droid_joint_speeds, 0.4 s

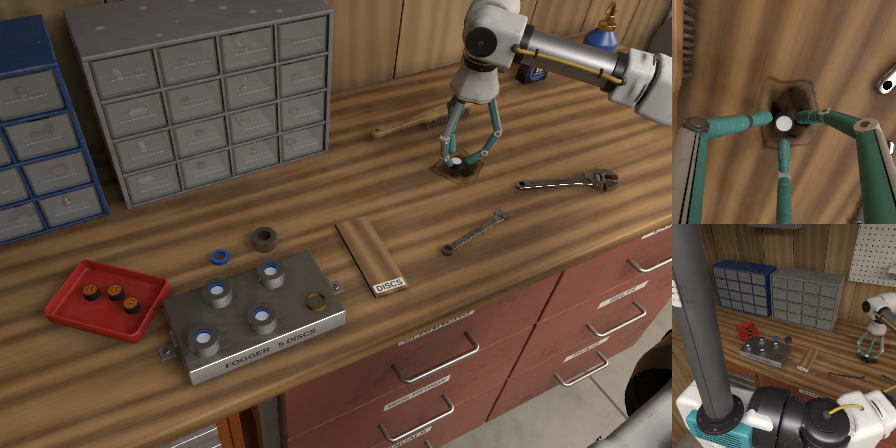R joints 94 58 -83 93 89 -96 -126, 628 -398 27, 0 0 -100, -94 34 0, 33, tips 0 -23 199, 19 12 199, -20 11 199. Torso joints 281. Camera 64 313 725, 56 -42 -72, -57 -82 4

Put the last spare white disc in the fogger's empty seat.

[0.03, 0.00, -0.07, 0.00, 0.02, 0.04, -0.01, 0.81, 0.000, 0.000, 0.000, 0.000, 0.000, 0.000, 0.000, 0.000, 0.000, -0.003]
